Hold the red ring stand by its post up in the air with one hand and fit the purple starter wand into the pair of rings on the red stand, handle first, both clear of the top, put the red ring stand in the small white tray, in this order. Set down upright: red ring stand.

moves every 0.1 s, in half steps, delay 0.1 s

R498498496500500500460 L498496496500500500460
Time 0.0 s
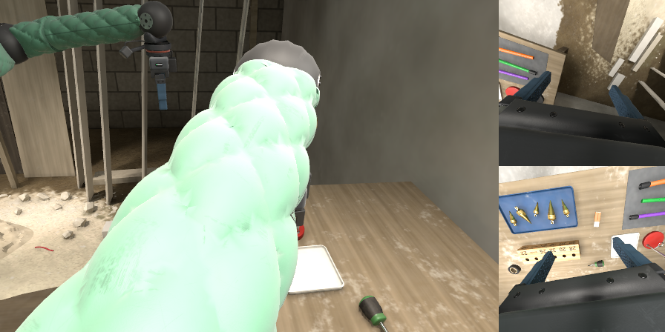C530 R507581329500600500477500597110e468542210 L440579479500600500477500597110e319546507

R503500507502506504460 L507500485500494500460
R513504520504514509460 L520508465500484500460
R525510539506522516465 L538516444500472500460
R535516553509526520500 L552524426500466500460
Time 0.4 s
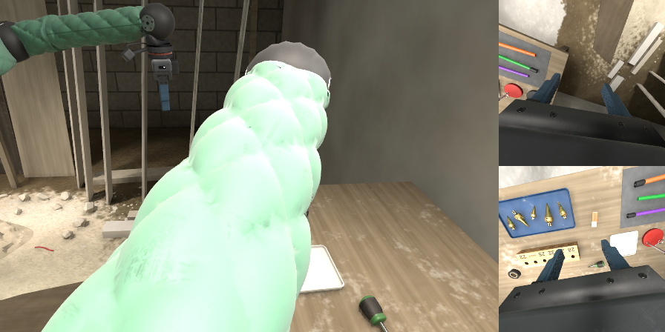C530 R509581332496600501484498599070e469543212 L443581475500600500470500595067e321545507

R538518563510530521500 L559528415500462500474e586468484
R538516563509530520500 L558528413500460500500
R536516566510532521500e526528578 L557528411501460498500
R534516565510530521500e522530573 L556528412501462498500
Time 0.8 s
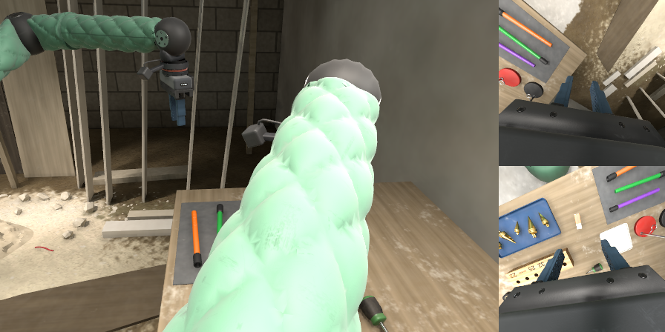C530 R518586346481598510506491599062e474548225 L456588458499600500444499583034e336538504

R534516565510532521500e521532575 L558530409499460497500
R536520563510530521500e520536577 L557530411498460499500
R538520567510532521500 L559532412498460499500
R537520564510530521500 L559532415500462500500
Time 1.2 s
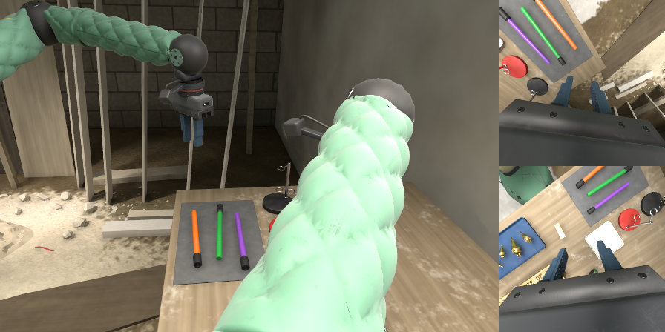C530 R526590360469593522530487594056e477553238 L468595439499600500423499564034e353530498

R534520565509530520500 L557532415501462498500e600480452
R533522567509532523500 L557532411499460497500e601480446
R533522567510532521500 L556534412499460497500e599486445
R533524567510532521500 L558536413498460499500e602492442
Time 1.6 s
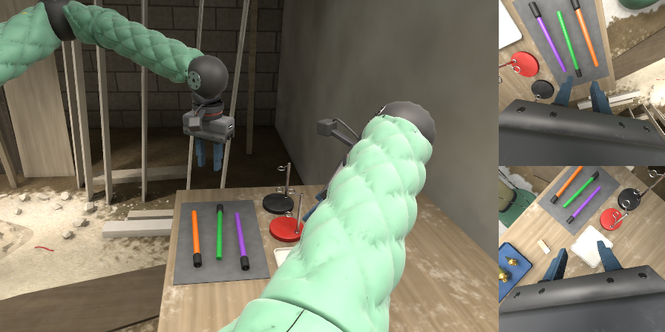C530 R535596376461584538555489583056e480562254 L482603420500600500407500536034e376524485

R531528567510532521500 L558540416500462500500e602498437
R528532568510532521500 L558540416501462498500e601504434
R526534564509530520500 L555544419501462498500e596508436
R519534560509530520500 L549544427498460499500e589512436
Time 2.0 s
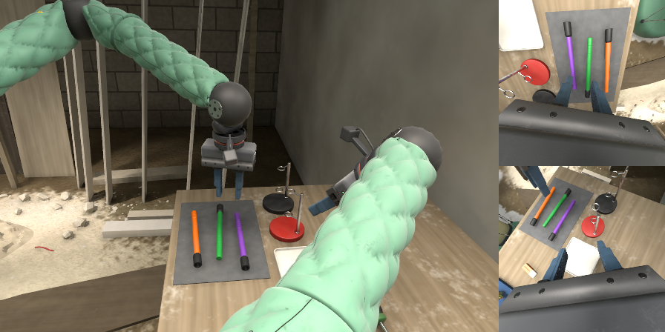C530 R541602389459576550572493569056e481568263 L493612404499600501401499512034e390522476

R508532548510528518500 L537544443498466499500
R499528535507524514500 L524540458499472497500
R496516517505514510500 L512526477501482498500
R494504506502506504500 L504508490
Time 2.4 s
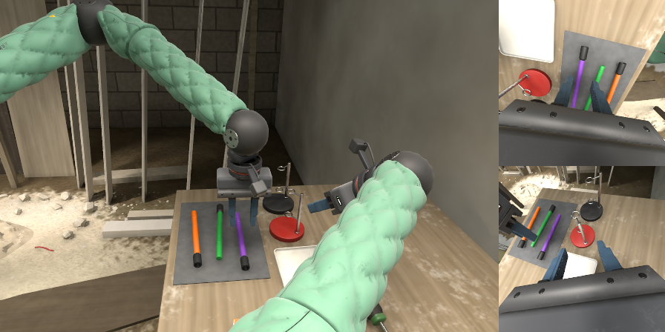C530 R543609398460568561583500555056e480576269 L500621394500600500401500489034e403523466

L499498497
R497494498
hold
hold
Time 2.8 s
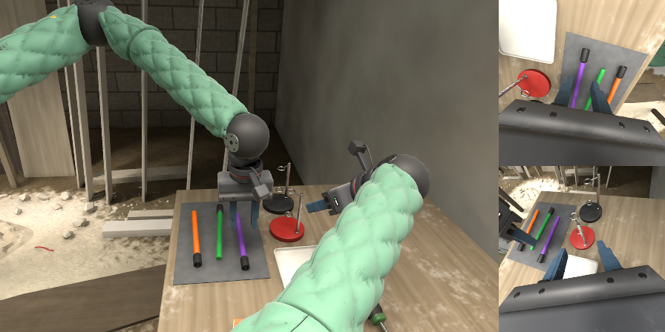C530 R543609399460567562584500554056e480577269 L501622393500600500401500488034e404523465

hold
R496494495 L498494496
hold
hold
hold
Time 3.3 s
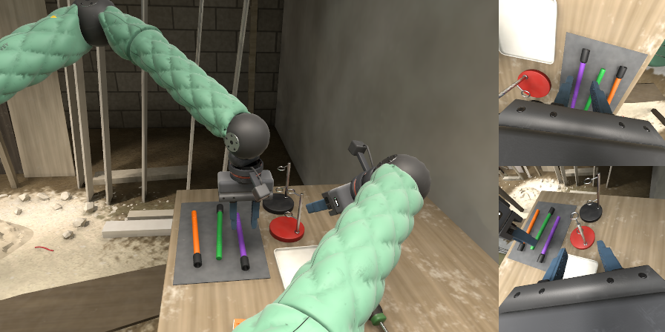C530 R543609398460567562584500554056e481577268 L501622393500600500401500488034e404523465

R498498499500500500480 L498500499
R492508509 L498514499
R483520523 L498532499
R476530534e494522543 L500546500
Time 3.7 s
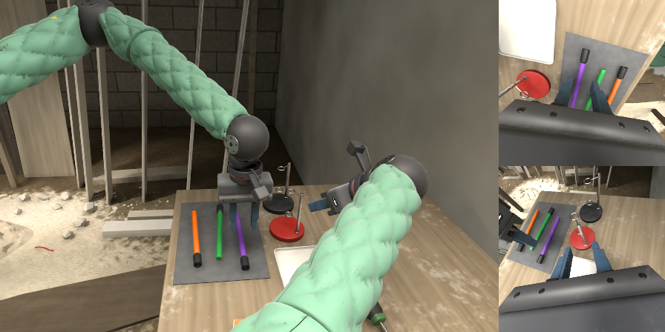C530 R542611400460567562584500554036e480578269 L501624393500600500401500488034e405524465

R475536539e493522548 L500554500
R475536536 L498552499
R475532532 L497546498e525550502
R478528526 L498538496e520562510
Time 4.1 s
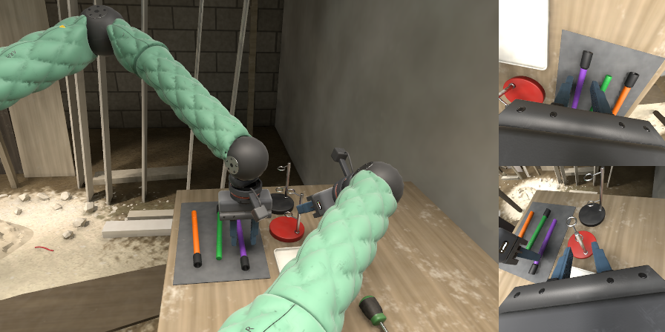C530 R537619408460567562584500554036e480581273 L501635394500600500401500488034e408529465

R480524523 L498532499
R486516517 L498524499
R489508510 L499514497
R493504503 L498506496
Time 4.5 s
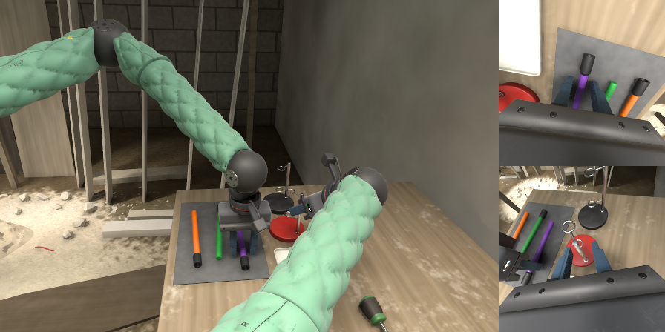C530 R534624413460567562584500554036e479584276 L501642394500600500401500488034e409536467

hold
hold
R497496498502500501464 L498496499500500500466
hold
hold
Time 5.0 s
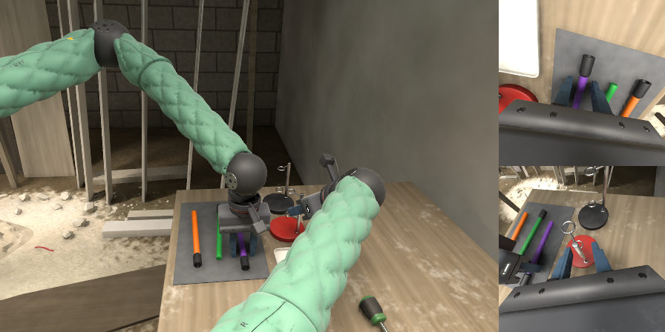C530 R534624414460567563584500554026e479585277 L501643393500600500401500488033e409537467

hold
L498498499
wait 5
R498494496
hold
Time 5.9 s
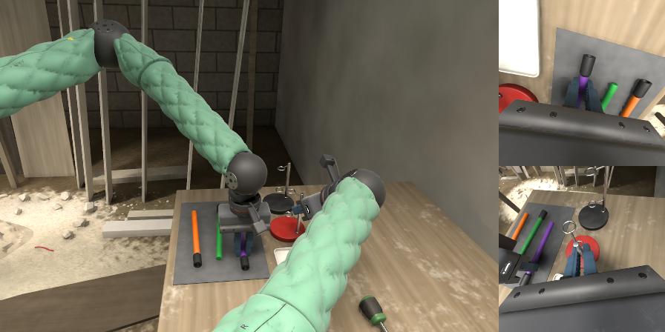C530 R534624414460566563584500554008e479585277 L501643394500600500401500488013e410537467

hold
R498480496 L499478497
R499466494 L499458497498498499500
R500446488 L502434494490496496500
R501434477 L504420490481496493500e479502522
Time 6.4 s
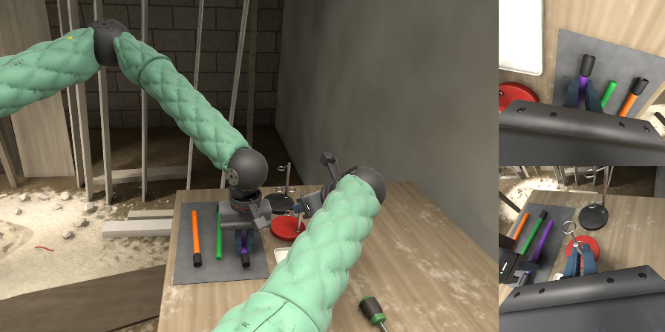C530 R534622414460567562584500554008e479583277 L501639394500600500401500487013e408536467

R506430461 L510414488471494489500e471510531
R511436445 L513416487465492487500e469524537
R516450434 L518416487464492486500e469530537
R518458428e503490466 L520414487464492486500e475530532
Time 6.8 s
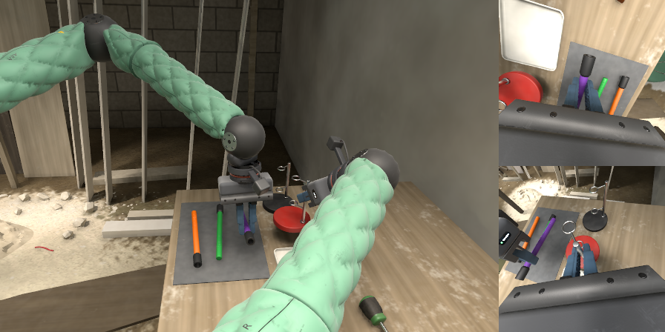C530 R535610406460567562584500554008e480578270 L503623392507598481402504482013e400535475

R517468421e501496461 L521414485464490486500e480534528
R516476420e501504461 L521416485464490486500e485536524
R516482423e501510465 L526414486464492486500e489538521
R515488431e499512471 L529414485464492486500e495538516
